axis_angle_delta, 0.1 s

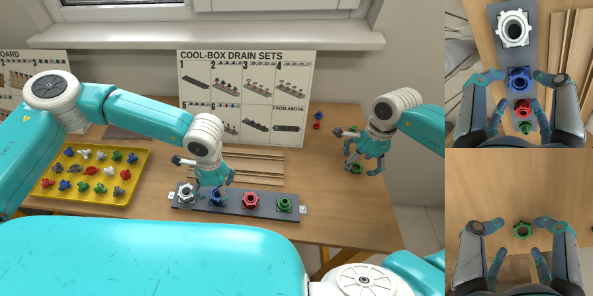R 450 -462 48, 0 1 -100, 54 -84 0, 66, tips 0 -39 123, 40 0 123, 0 40 123, -39 0 123. L 334 -57 75, 0 -1 -100, 82 57 -1, 62, tips 0 38 123, 37 0 123, 0 -37 123, -37 0 123. Base. Camera 33 -142 630, 62 11 -78, 8 -99 -8

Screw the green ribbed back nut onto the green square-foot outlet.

right position: 0.3 -0.8 -1.2; rotation: -0.06 -0.04 1.00 7.8; gripper: 6.6; thumb: 0.0 0.0 0.0; index: 0.0 0.0 0.0; middle: 0.0 0.0 0.0; ring: 0.0 0.0 0.0
left position: 0.1 -0.3 -0.4; rotation: 0.00 0.01 1.00 16.6; gripper: 6.2; thumb: 0.0 0.0 0.0; index: 0.1 0.0 0.0; middle: 0.0 -0.1 0.0; ring: -0.1 0.0 0.0
base: 0.0 0.0 0.0
